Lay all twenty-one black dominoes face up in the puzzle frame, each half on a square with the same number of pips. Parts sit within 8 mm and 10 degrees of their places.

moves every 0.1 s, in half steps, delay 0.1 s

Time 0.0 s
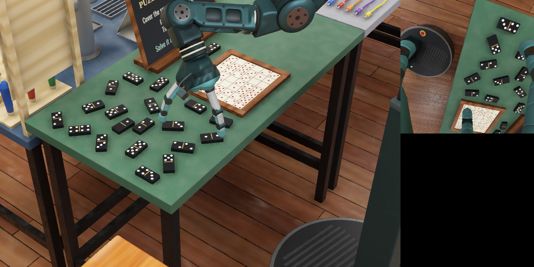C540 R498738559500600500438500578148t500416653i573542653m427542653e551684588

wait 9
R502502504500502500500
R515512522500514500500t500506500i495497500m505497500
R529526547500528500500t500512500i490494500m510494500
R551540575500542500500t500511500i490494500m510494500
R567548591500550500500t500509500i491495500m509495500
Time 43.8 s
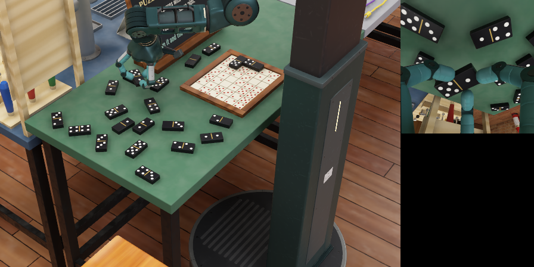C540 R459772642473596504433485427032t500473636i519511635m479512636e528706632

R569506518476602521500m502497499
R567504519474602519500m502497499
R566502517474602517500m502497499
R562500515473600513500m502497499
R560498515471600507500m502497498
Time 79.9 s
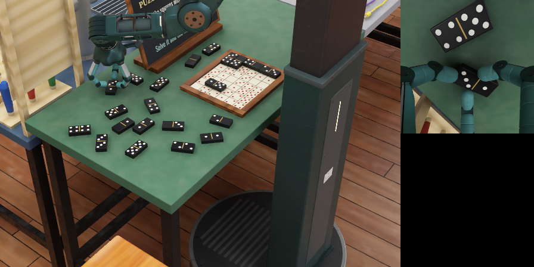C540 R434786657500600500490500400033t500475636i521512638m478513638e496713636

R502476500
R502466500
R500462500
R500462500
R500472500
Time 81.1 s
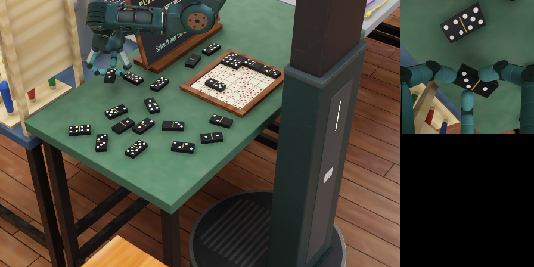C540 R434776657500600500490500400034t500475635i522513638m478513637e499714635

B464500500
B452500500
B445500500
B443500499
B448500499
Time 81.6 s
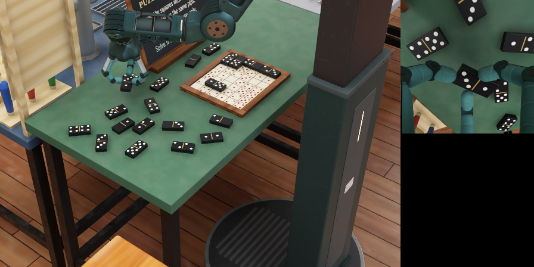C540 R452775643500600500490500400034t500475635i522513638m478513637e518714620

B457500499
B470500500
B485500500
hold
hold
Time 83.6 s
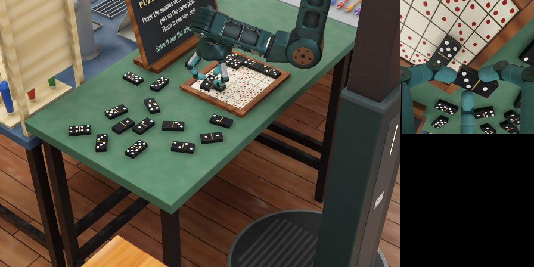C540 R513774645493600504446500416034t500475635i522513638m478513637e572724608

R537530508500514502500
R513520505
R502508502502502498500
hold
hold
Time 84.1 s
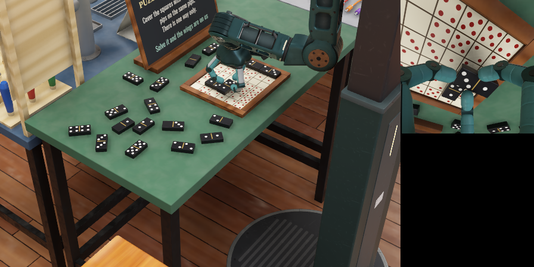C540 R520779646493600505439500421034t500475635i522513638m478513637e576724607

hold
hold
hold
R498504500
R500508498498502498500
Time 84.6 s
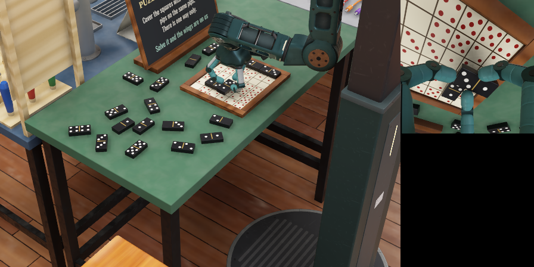C540 R520779646493600505439500421034t500475635i522513638m478513637e576724607

R500512498
R500516500
R500516500
R498514500
R496510500
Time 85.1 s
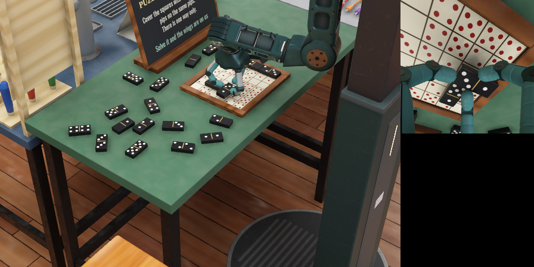C540 R520783646494600505438500422034t500475635i522513638m478513637e575724607

R494506501
hold
hold
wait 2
Ri497498497m503498498
Rt500497500i500500498m500500498
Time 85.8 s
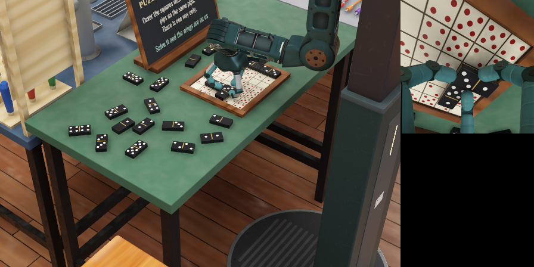C540 R519784646494600505438500421034t500475635i522513638m478513637e574724608

Rt500495501i504502499m496502499
Rt500494501i505503500m495503500
Ri505503500
hold
R500496500m499501500
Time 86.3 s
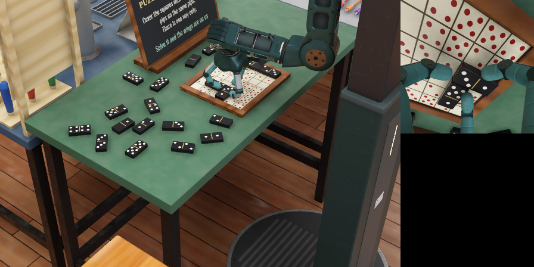C540 R519784646494600505438500422045t500469636i527515637m474515637e574724608

R500488500
R497476494500490500500
R492466485502472498500
R480462462502448496500
R462466432504426496500
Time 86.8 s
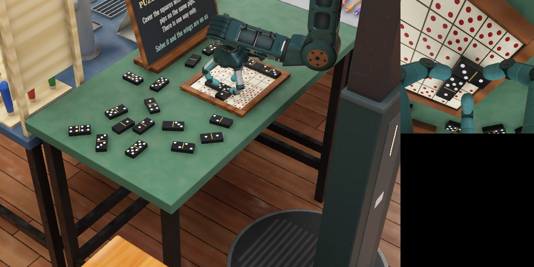C540 R518778644494600505450501413047t500468636i527516636m473516637e577724607

R448476411504412496500
R445488404501408494500
R443496404499408494500
R441500404500408496500
R439502402500408496500
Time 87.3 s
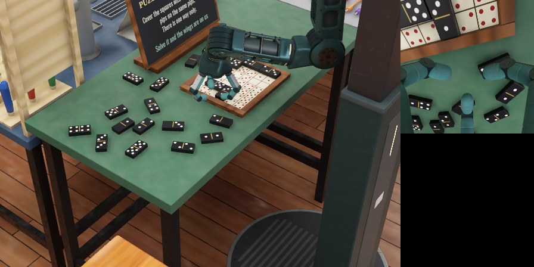C540 R505773620497600503529504404047t500468636i527516636m473516637e576724610

R438500400498406496500
R438500400498406496500
R437500403498408496500
R444500414496420498500
R458500434496438498500
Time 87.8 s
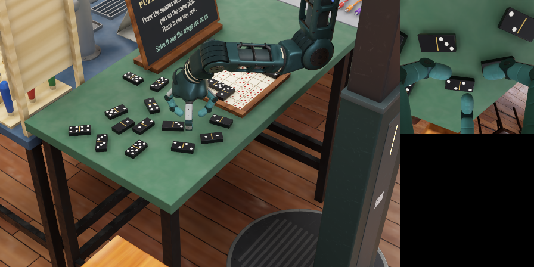C540 R489774594500600502591501459047t500468636i527516636m473516637e566724607

R475500461496462500500
R488500485
R498500498498496500500
hold
hold
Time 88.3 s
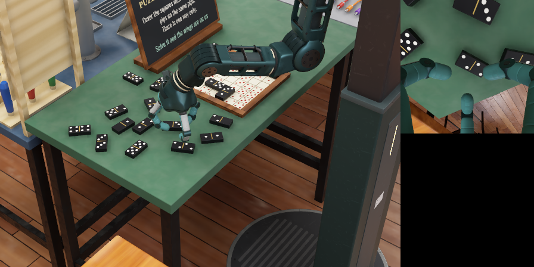C540 R485774586500600500598500482047t500468636i527516636m473516637e563724606

R498524500
R498548500500502500500
R498554500
R498548498
R500532500
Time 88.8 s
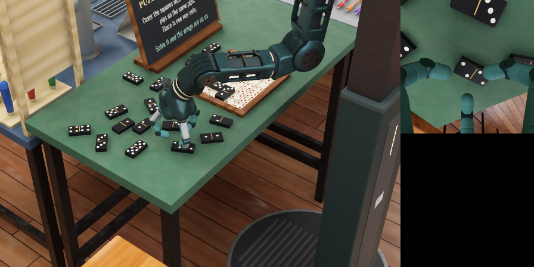C540 R484783586500600500598500481047t500468636i527516636m473516637e563724606

R500516500
R500506500
hold
hold
Rt500502500i498499500m503498500
Rt500507500i493496500m508496500
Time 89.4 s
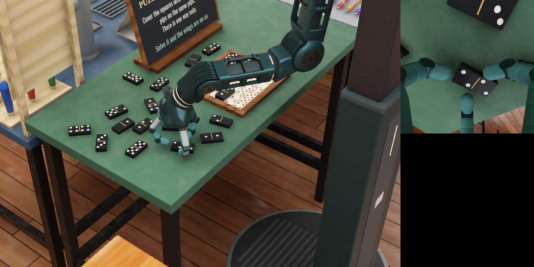C540 R484786586500600500598500481046t500469636i527516636m473515637e563724606

Rt500511500i490494500m511494500
Rt500512500i490494500m511494500
Rt500510500i496498500m501499499
Rt500497498i497498496m504498496
R500500502t500495498i496498496
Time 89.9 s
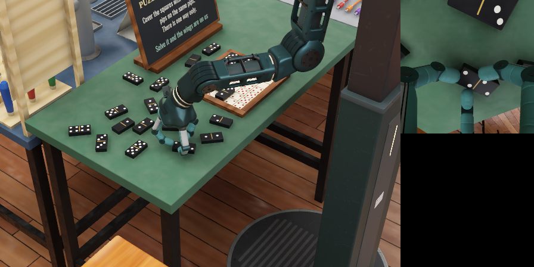C540 R484786586500600500598500481030t500481637i522513638m479512638e563724606

R500490502i497498497
R502478502
R507468507
R514460517500506500500
R533452541500538502500
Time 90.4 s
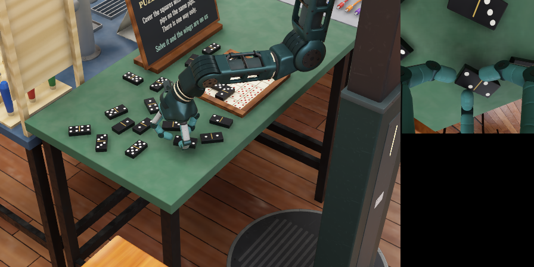C540 R486780588500600500598500480034t500475636i523513637m479512637e565724607

R552450565502574502500
R568462585500594502500
R575480594500602504500
R578494598500604504500
R578500600500606504500
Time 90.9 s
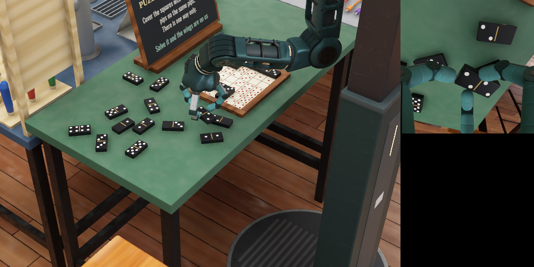C540 R503772610496600501552502414034t500475636i523513637m479512637e577724611

R578502600500606504500
R578504600500606504500
R578514598498604504500
R573524592498600504500
R554534566500580502500
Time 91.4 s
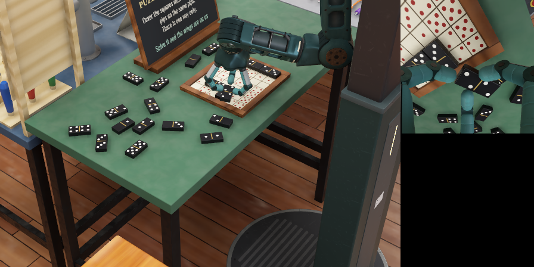C540 R523774636493600503460500409034t500475636i523513637m479512637e584723606

R528534537500552502500
R510522517500526500500
R503508506
hold
hold
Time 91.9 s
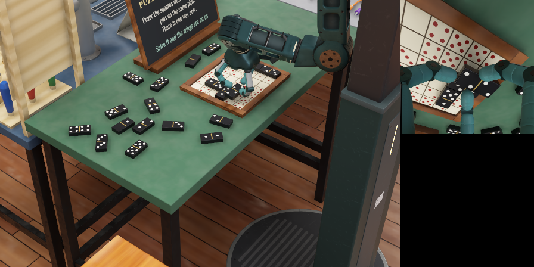C540 R527779641493600504439499421034t500475636i523513637m479512637e583723605

hold
hold
R500504502498498502500
R500508504496494502500
R502514504496496502500
R500516502
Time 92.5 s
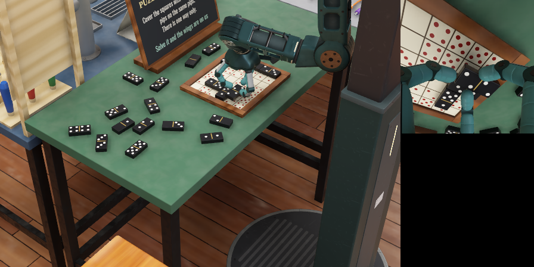C540 R527781642492600502441497419034t500475636i523513637m479512637e583723604

R498516502
R496514502
R494510501
R494506499
hold
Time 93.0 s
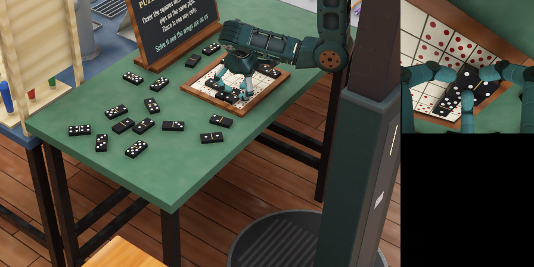C540 R526784642492600502441497420034t500475636i523513637m479512637e582723605

hold
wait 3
Rm503498498
Rt500498500i499499498m500500499
Rt500495501i503502499m496502500
Rt500494501i504503500m494503500
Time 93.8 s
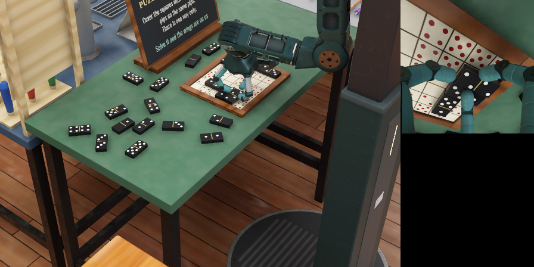C540 R526784642491600502441497420036t500473636i523513636m478513637e582723605

Ri504503500
hold
R500496500
R500488500
R499478506500498498500
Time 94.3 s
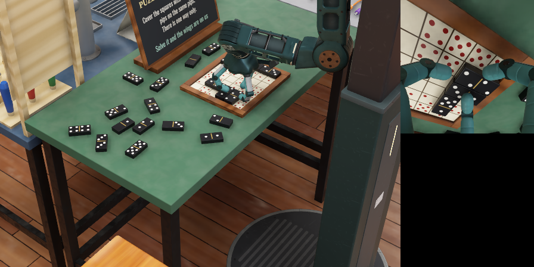C540 R526783642491600502441496420046t500469637i527516636m473515637e582723605

R496468521500494498500
R491462547500486496500
R486468588501480494500
R481478619503476492500
R479488631503472492500
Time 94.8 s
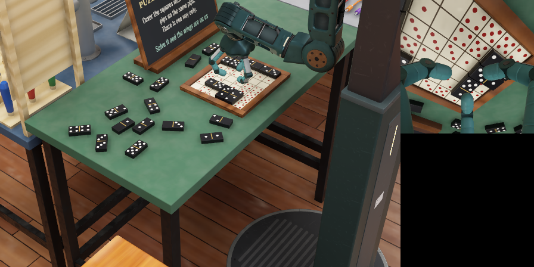C540 R523775659496600501453499412046t500469637i527516636m473515637e572724608

R479496631503472492500
R481500631503472492500
R481500631503472492500
R481500631503472492500
R482502621501474492500
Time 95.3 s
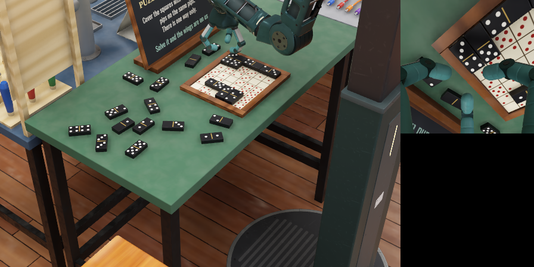C540 R517775695503600502477502403046t500469637i527516636m473515637e555721627

R484506592501480494500
R488508558502488498500
R495506525502494500500
R498500504
hold
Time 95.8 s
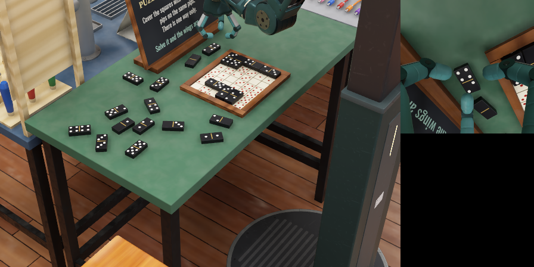C540 R515776709506600502488503401046t500469637i527516636m473515637e549717637

hold
hold
hold
R498502500
hold
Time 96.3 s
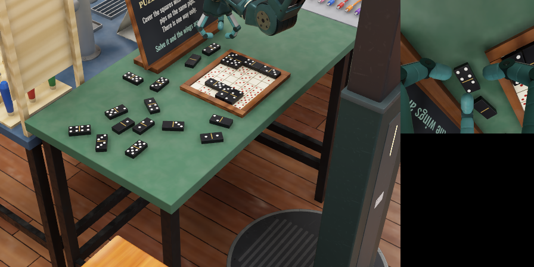C540 R515776709506600503487503401046t500469637i527516636m473515637e549717637

hold
R502520500
R502538500
R504544500
R502536502
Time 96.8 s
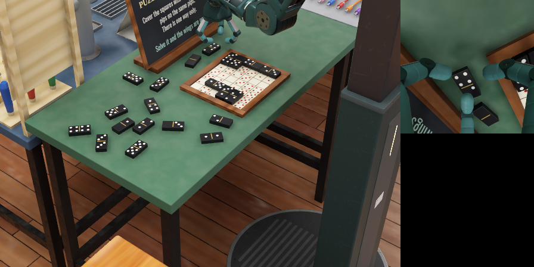C540 R515782709506600502487503401046t500469637i527516636m473515637e549716637

R502524502
R502512502
R511506505
R521504508
R534504514
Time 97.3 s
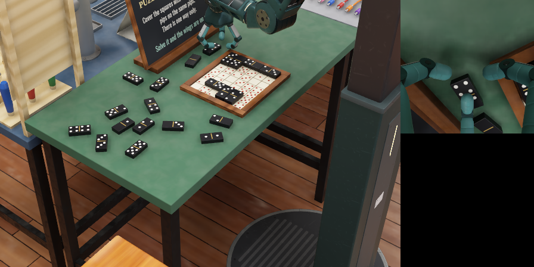C540 R517785710506600503487504401046t500469637i527516636m474515636e549716638

R543504521m499501500
R540504520m499501501
R530502513
R517492504
R506484499500502498500
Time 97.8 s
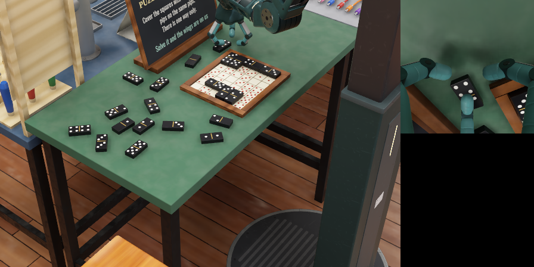C540 R525785714506600503487503401047t500469637i527516636m472516637e553717639

R500476500500510500500
R496468500500522500500
R490458501498552502500
R482452502496576502500
R476466503496570502500
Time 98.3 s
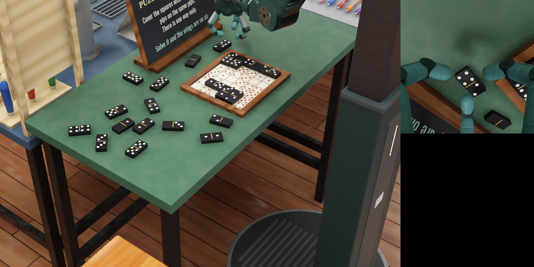C540 R523776714505600500454502411047t500469637i527516636m472516637e548714643

R474488503496550500500
R484498502496526498500
R494498501498510500500
hold
R502500500500500500500
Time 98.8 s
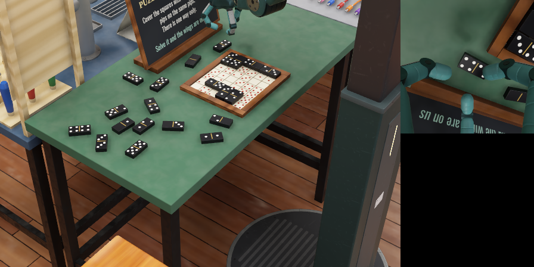C540 R520774714504600497434500425047t500469637i527516636m472516637e543710648

R500504500
R498524498
R495546494
R497554494
R500546496
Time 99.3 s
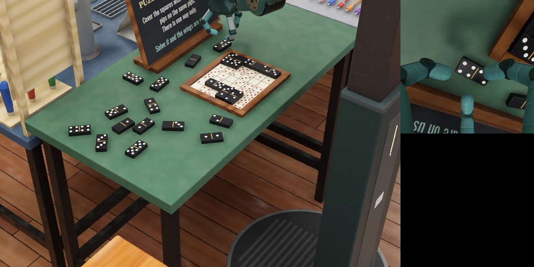C540 R519782713504600496434500425047t500469637i527516636m472516637e542709649

R500530498
R500516500
hold
hold
hold
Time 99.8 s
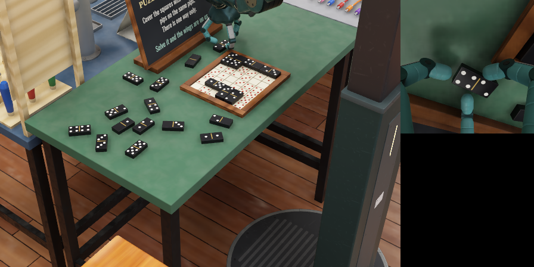C540 R519786713504600497434500425047t500469637i527516636m472516637e541708650

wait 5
R502500500t500504500i495497500m504498500
Rt500510500i490494500m509495500
Rt500512500i490494500m511494500
Rt500511500i490494500m511494500
Rt500497499i498499498m502499498
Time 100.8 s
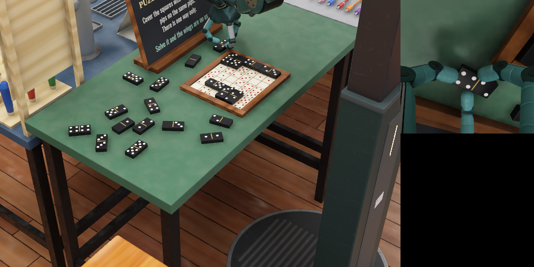C540 R520786713504600497434500425031t500479638i521512639m478513639e542708650

R500502498t500497498i496498496m504498495
R500498498
R498486498m504498497
R497474494
R497464488
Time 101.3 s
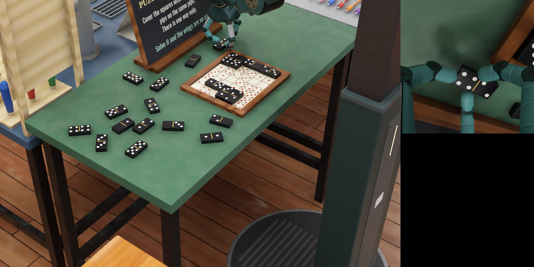C540 R519783712504600497434500425033t500476636i521512637m478513637e542709649

R493458473500486500500
R484450449502462500500
R477456420502440500500
R470470395502424498500
R467484383502416496500
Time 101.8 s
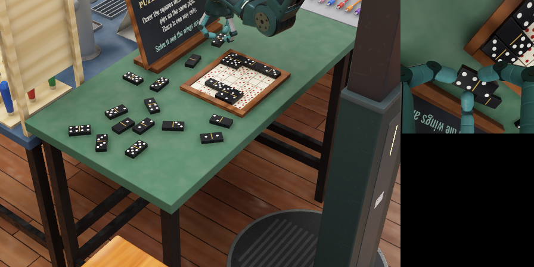C540 R515773696505600500468502405033t500476636i521512637m478513637e551719630

R466494379502412496500
R464500379500412496500
R464504379499412494500
R464512381499414494500
R464522381499414492500
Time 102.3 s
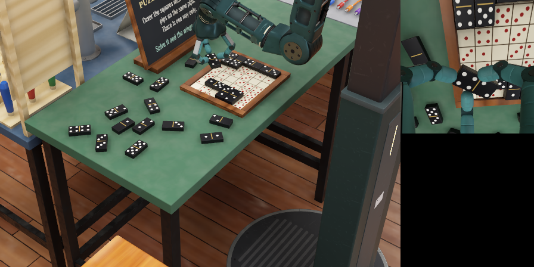C540 R506772664508599507546503411033t500476636i521512637m478513637e566724611

R471530405497426494500
R483536442498446496500
R493532473498470498500
R497516490498488500500
hold
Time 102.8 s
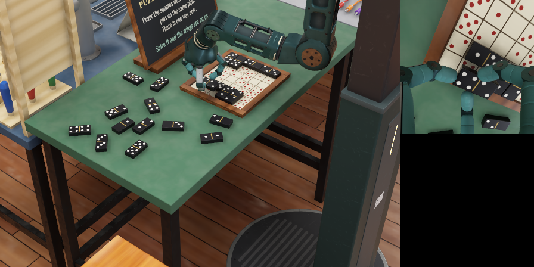C540 R502779650508599511578500438033t500476636i521512637m478513637e572724608

hold
hold
hold
R498504500502500498500
R498508502
R500512502
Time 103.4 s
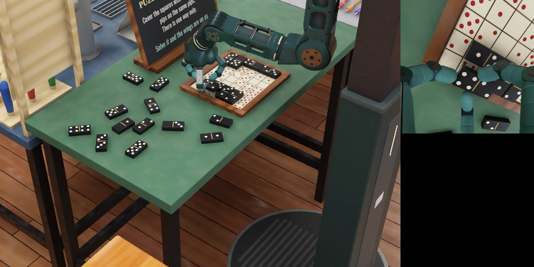C540 R502780650509599511579500438033t500476636i521512637m478513637e572724608

R502516500
R504512502
R504506504
R504506502
R502508500
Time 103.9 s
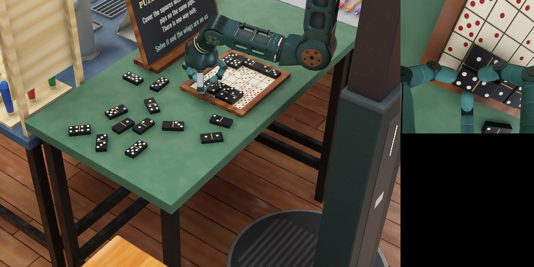C540 R503783650509599511578500438033t500476636i521512637m478513637e572724608

R500508500
R500506500
hold
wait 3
Rt500498500i499499498m502499498
Rt500495501i503502499m498501499
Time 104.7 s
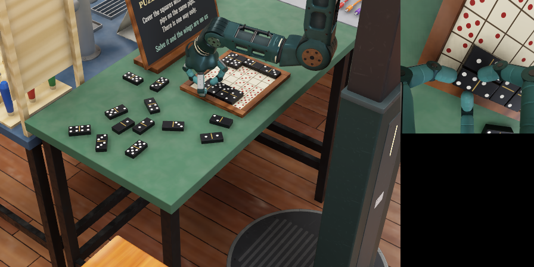C540 R503784650509599511578500438034t500476636i521512637m478513637e573724608

Rt500493501i506503499m496503499
Rm495503500
hold
hold
R500492500
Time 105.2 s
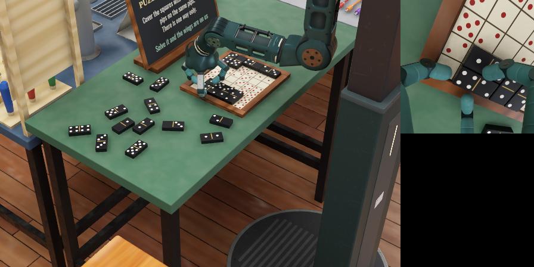C540 R503784650509599511578500438046t500469637i527515636m473516636e573724608

R500480498
R501466490498496500500
R505456473494490503500
R513460436493484505500
R521472399491480505500
